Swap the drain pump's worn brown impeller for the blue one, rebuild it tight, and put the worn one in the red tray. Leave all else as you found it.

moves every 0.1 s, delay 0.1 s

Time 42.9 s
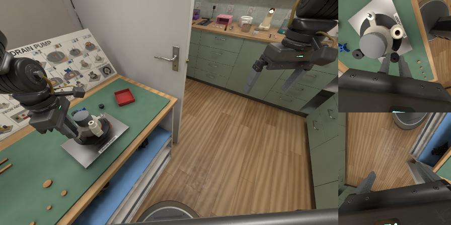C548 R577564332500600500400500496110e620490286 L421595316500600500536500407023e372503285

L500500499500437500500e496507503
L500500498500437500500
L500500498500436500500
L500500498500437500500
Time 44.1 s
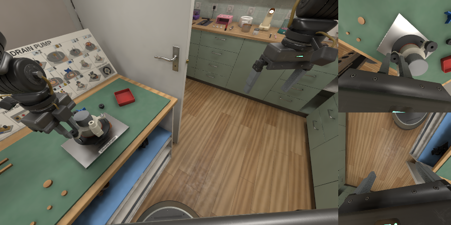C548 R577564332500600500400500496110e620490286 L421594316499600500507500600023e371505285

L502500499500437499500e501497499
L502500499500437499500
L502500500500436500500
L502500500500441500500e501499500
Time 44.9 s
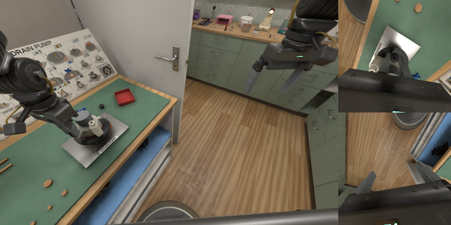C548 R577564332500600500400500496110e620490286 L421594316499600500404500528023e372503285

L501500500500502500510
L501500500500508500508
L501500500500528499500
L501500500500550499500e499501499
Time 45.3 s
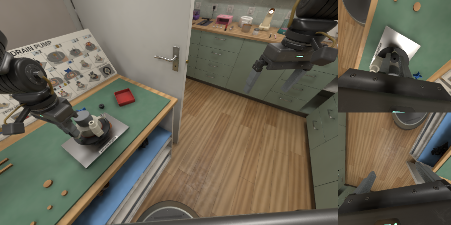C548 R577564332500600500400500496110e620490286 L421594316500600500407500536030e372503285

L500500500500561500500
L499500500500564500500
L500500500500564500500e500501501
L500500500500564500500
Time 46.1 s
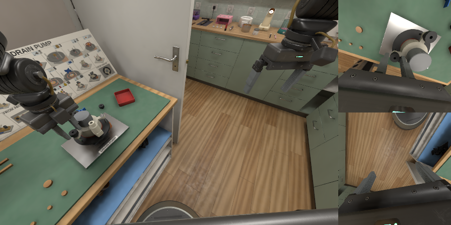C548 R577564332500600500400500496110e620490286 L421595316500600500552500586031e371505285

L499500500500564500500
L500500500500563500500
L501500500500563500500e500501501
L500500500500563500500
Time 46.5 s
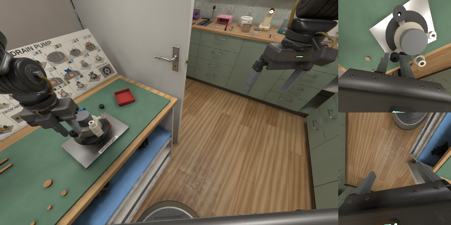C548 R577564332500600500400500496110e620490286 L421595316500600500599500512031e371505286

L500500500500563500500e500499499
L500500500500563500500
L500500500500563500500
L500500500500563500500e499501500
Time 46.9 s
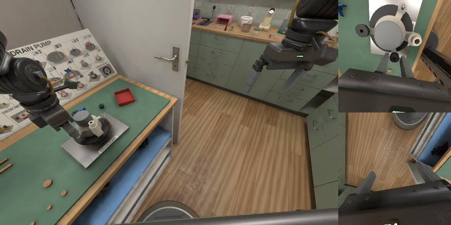C548 R577564332500600500400500496110e620490286 L421594316500600500572500430031e371505286

L500500500500563500500
L500500500500563500500e500499499
L500500499499563500500
L500500500500563500500
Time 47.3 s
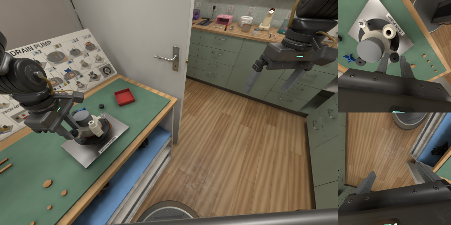C548 R577564332500600500400500496110e620490286 L421595316500600500490500400031e371506286

L500500500500564500500e499501500
L500500500500560500500
L500500500500539500500
hold
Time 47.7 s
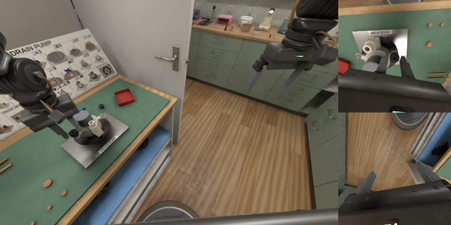C548 R577564332500600500400500496110e620490286 L421595316500600500419500441031e371506286

hold
hold
L500500500500498500488
L500500500499492500500
L500500500500472500500e502497500
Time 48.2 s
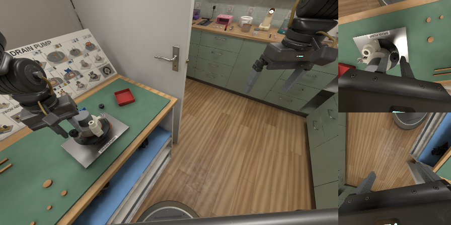C548 R577564332500600500400500496110e620490286 L421595316500600500416500446031e370507286

L500500500500451500500
L500499500500440500500
L500499500500437500494e501498499
L500499500500437500500
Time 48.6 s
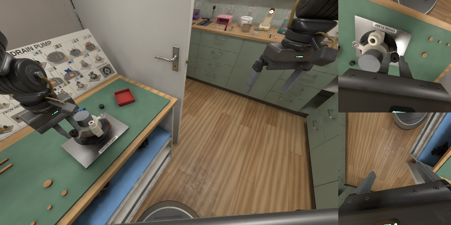C548 R577564332500600500400500496110e620490286 L421595316500600500460500408024e370507286

L500500500500437500500
L500499500500436500500e501498499
L500499500500437500500
L500499500500437500500
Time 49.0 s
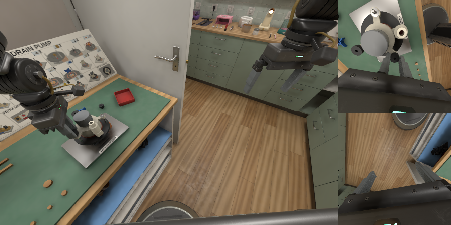C548 R577564332500600500400500496110e620490286 L421595316500600500547500412024e371506286

L500499500500436500500e501498499
L500499499500436500500
L500499499500436500500
L500499499500437500500e502498500
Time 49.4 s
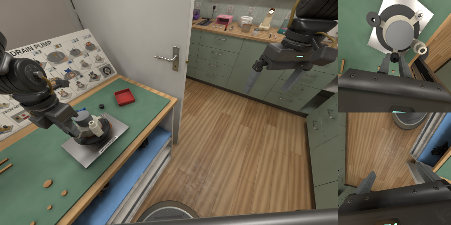C548 R577564332500600500400500496110e620490286 L421595316500600500598500482024e371505285

L500499500500437500500
L500499500500436500500e502497499
L500499500500436500500
L500499500500437500500
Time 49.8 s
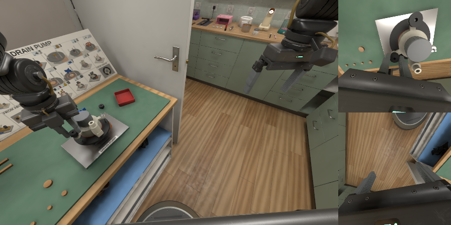C548 R577564332500600500400500496110e620490286 L421595316500600500576500565024e371505285

L500499500500437500500e501498500
L500499500500436500500
L500500500500436500500e502497499
L500499500500437500500
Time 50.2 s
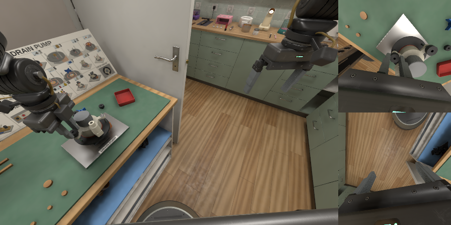C548 R577564332500600500400500496110e620490286 L421595316500600500495500600024e371505285

L500499500500437500500
L500499500500437500500e501498499
L500499500500441500500
L500499500500461500500
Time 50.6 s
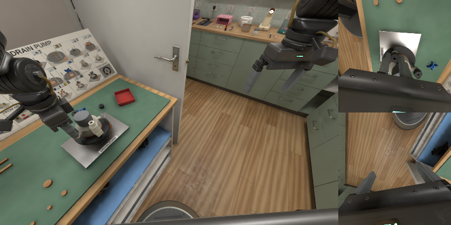C548 R577564332500600500400500496110e620490286 L421594316500600500420500559024e372504285

L500500500500484500500
hold
hold
L500500500500502500510
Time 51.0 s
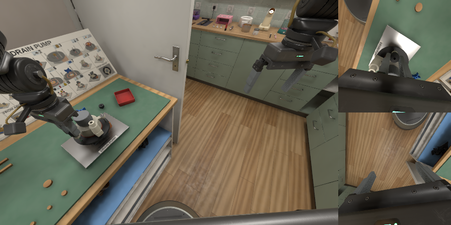C548 R577564332500600500400500496110e620490286 L421594316500600500404500528024e372504285

L500500500500508500507
L500500500500528500500e501498499
L500500499500549500500
L500500499500561500500
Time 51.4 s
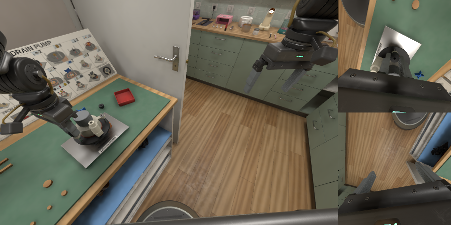C548 R577564332500600500400500496110e620490286 L421594316500600500410500544024e372504285

L500500499500563500500e499500500
L500500499500564500500
L500499500500564500500
L500500500500564500500e500501500
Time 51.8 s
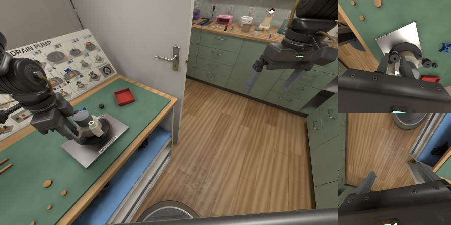C548 R577564332500600500400500496110e620490286 L421595316500600500476500597031e372504285

L500500501500563500500
L500500500500563500500
L500500500500563500500e500500501
L500500500500564500500
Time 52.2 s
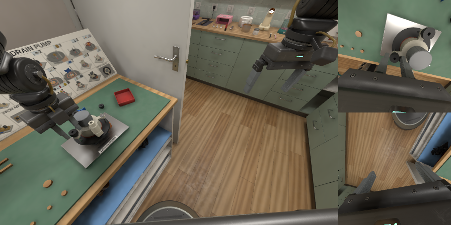C548 R577564332500600500400500496110e620490286 L421594316500600500561500580031e371505285

L500500500500564500500
L500500500500563500500e500501500
L500500500500563500500
L500500499500564500500e500500499
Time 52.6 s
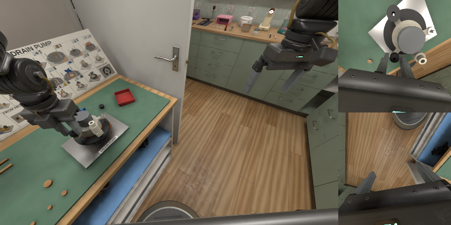C548 R577564332500600500400500496110e620490286 L421595316500600500600500502031e371505286

L500500499500563500500
L500500500500563500500e500500500
L500500500500563500500
L500500500500563500500
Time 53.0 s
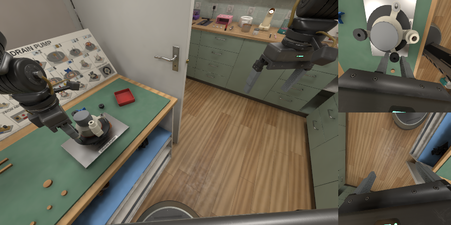C548 R577564332500600500400500496110e620490286 L421595316500600500563500422031e371506286

L500500500500563500500e499501500
L500500500500563500500
L500499500500563500500e500499500
L500500500499563500500
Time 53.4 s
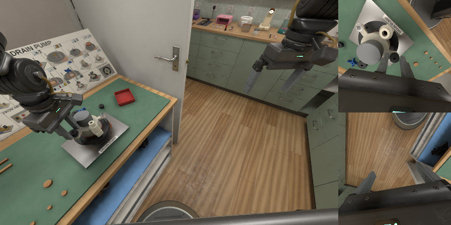C548 R577564332500600500400500496110e620490286 L421595316500600500479500402031e371506286

L500500500500559500500e501500500
L500500500500539500500
L500500500500516500500
hold
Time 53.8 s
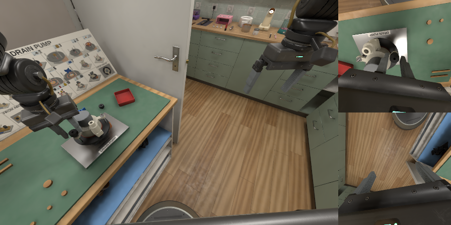C548 R577564332500600500400500496110e620490286 L421595316500600500417500444031e370506286

L500500500
hold
L500500500500499500488
L500500499500497500500
L500500499500483500500
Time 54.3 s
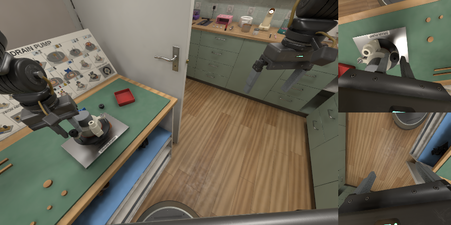C548 R577564332500600500400500496110e620490286 L421595316500600500416500446027e371506286

L500499500500460500500
L500499500500444500500e501498499
L500499500500438500500
L500499500500437500500e501497499
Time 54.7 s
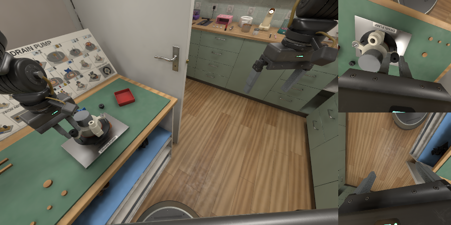C548 R577564332500600500400500496110e620490286 L421595316500600500460500408023e371506286

L500499500500437500500
L500499500500436500500
L500499500500436500500e501498499
L500499500500437500500
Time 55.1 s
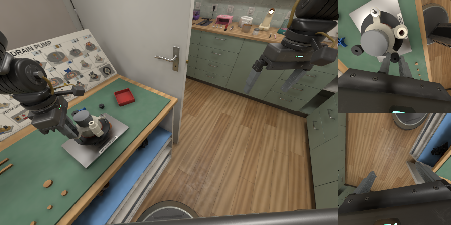C548 R577564332500600500400500496110e620490286 L421595316500600500547500412023e370506286

L500499500500437500500
L500499500500436500500e501498499
L500499500500436500500
L500499500500437500500e502497499
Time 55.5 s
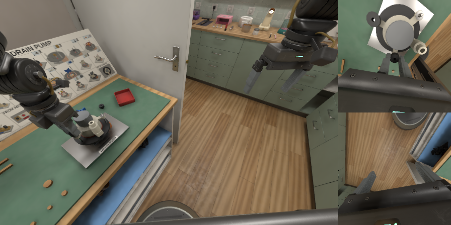C548 R577564332500600500400500496110e620490286 L421595316500600500598500482023e371506286

L500499500500437500500
L500499500500437500500
L500499500500437500500e502498499
L500499500500436500500
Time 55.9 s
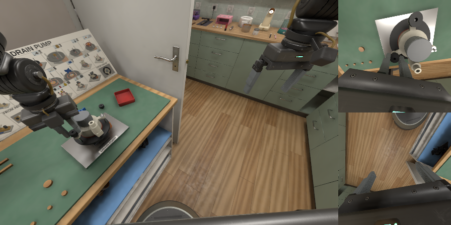C548 R577564332500600500400500496110e620490286 L421595316500600500576500565023e371506285

L500499500500436500500
L500499500500437500500e502497500
L500499500499437500500
L500499500500437500500
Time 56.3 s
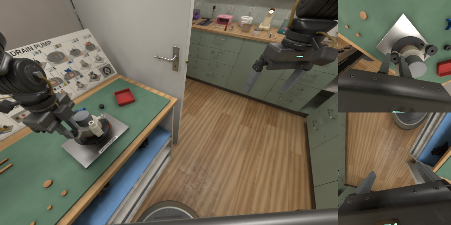C548 R577564332500600500400500496110e620490286 L421595316500600500496500600023e371505285

L500499500500436500500e501498499
L500499500500437500500
L500499500500437500500e502497499
L500499500500450500500
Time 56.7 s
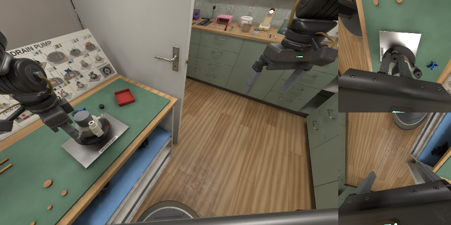C548 R577564332500600500400500496110e620490286 L421595316500600500419500559023e372504285

L500499500500474500500
hold
hold
hold
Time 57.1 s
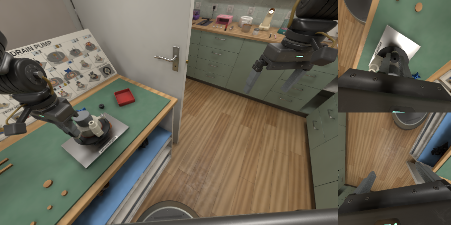C548 R577564332500600500400500496110e620490286 L421595316500600500404500528023e372504285

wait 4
L500499500500502500510
L500499500500508500508
L500499500500528500500
L500499500500549500500e500499499
L500500499500560500500
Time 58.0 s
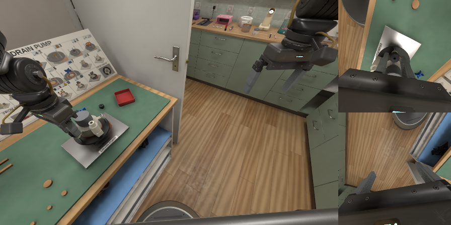C548 R577564332500600500400500496110e620490286 L421594316500600500410500544032e371504285

L500500499500563500500
L500500500499564500500e500501501
L500500500500563500500
L500500500500564500500e501499500
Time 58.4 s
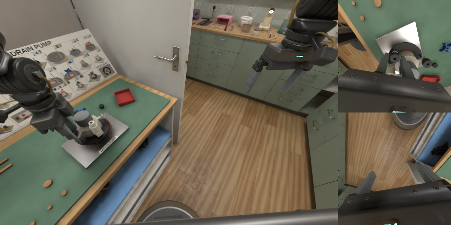C548 R577564332500600500400500496110e620490286 L421594316500600500476500597031e371505285

L500500500500564500500
L500500500500563500500
L500500500500562500500e500500500
L500500500500564500500
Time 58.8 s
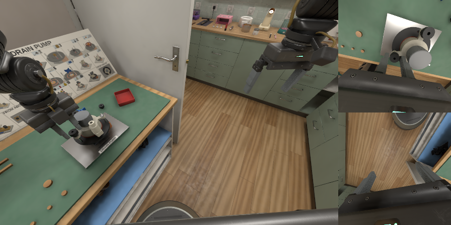C548 R577564332500600500400500496110e620490286 L421594316500600499561500579031e371505285

L500499500500564500500
L500500500500563500500e499500500
L500500500500563500500
L500500500500564500500e500499500
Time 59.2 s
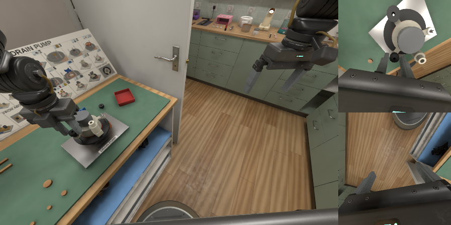C548 R577564332500600500400500496110e620490286 L421594316500600500600500502031e371505286

L500500499500564499500
L500500499500563500500e499501500
L500500500500563500500
L500500500500563500500e500500500
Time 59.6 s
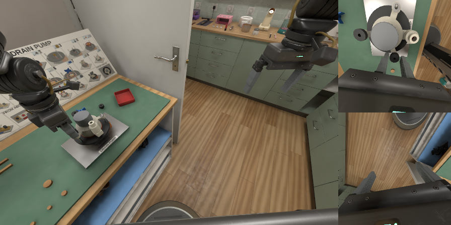C548 R577564332500600500400500496110e620490286 L421594316500600500563500422031e371506286

L500500500500563500500
L500500500500564500500e500500500
L500500500500563500500
L500500500500564500500e500500500
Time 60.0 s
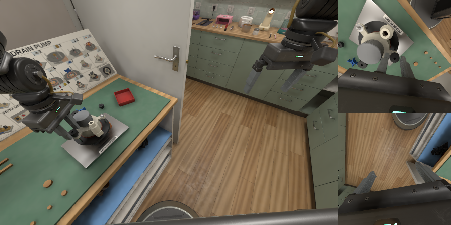C548 R577564332500600500400500496110e620490286 L421594316500600500479500402031e371506286

L500500500499559500500
L500500500499538500500
L500500500500515500500
hold
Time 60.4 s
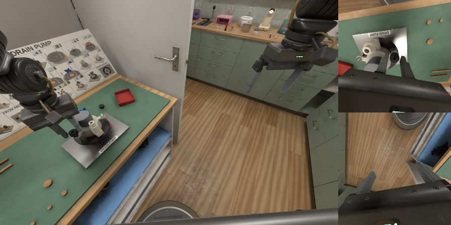C548 R577564332500600500400500496110e620490286 L421595316500600500417500444031e371506286

L500500500500500500500
hold
hold
L500500500500498500488
L500500499500492500500
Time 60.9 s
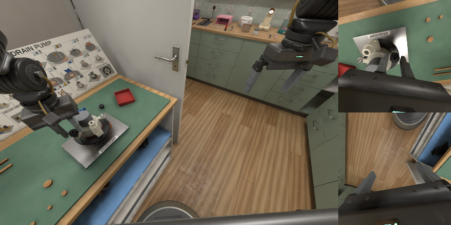C548 R577564332500600500400500496110e620490286 L421595316500600500416500446031e370507286

L500499499500472500500e501498498
L500499500500451500500
L500499500500439500500e501498499
L500499500500437500495
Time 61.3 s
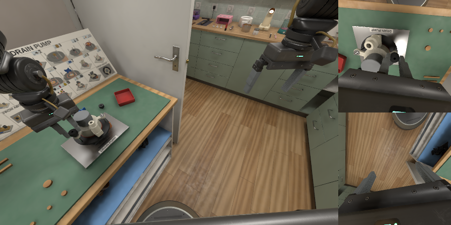C548 R577564332500600500400500496110e620490286 L421594316500600500441500420024e371506286

L501499500500437500500e501497499
L501499500500437500500
L501500500500437500500
L500500500500437500500e501498499
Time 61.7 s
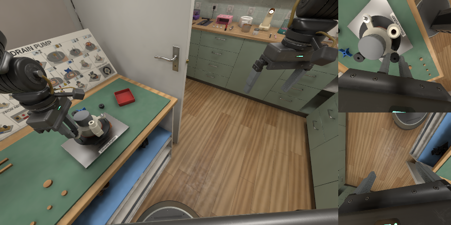C548 R577564332500600500400500496110e620490286 L421594316500600500526500403024e371506286

L500500500500437500500
L500500500500437501500
L500500500500437501500e501498500
L500500500500437500500
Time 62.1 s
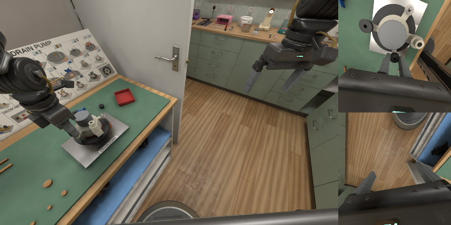C548 R577564332500600500400500496110e620490286 L421594316500600500592500460024e371506286

L500500500500437500500e501497499
L500500500500436500500
L500500500500436501500
L500500500500437501500e502499501
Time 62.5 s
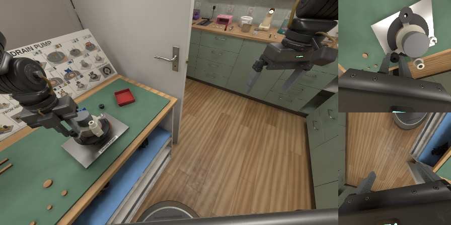C548 R577564332500600500400500496110e620490286 L421595316500600500588500547024e371505285

L500500500500437500500
L500500500500437500500e501497499
L500500500500436500500
L500500500500437500500
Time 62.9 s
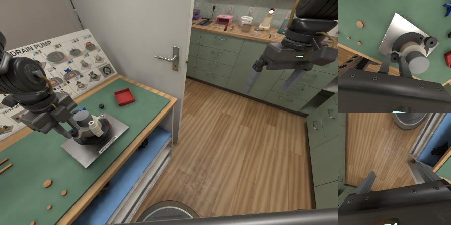C548 R577564332500600500400500496110e620490286 L421594316500600500518500598024e371505285

L500500500500437500500e501499499
L500500500500436500500
L500500500500436500500
L500500500500441500500e501498500
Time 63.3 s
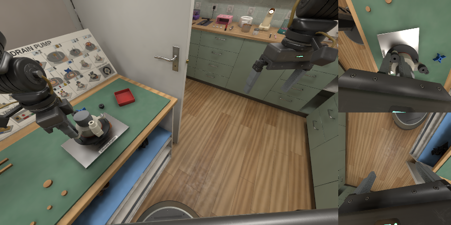C548 R577564332500600500400500496110e620490286 L421594316500600500435500576024e372504285

L500500500500462500500
L500500500500484500500
hold
hold
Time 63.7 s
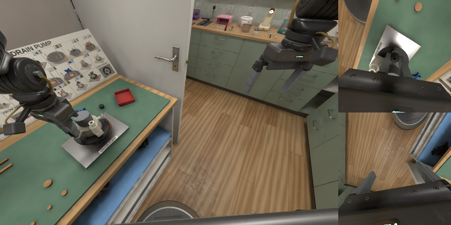C548 R577564332500600500400500496110e620490286 L421594316500600500404500529024e372504285

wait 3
L500501500
hold
hold
L500501500500502500510
L500501500500508500508
L500501500500528500500
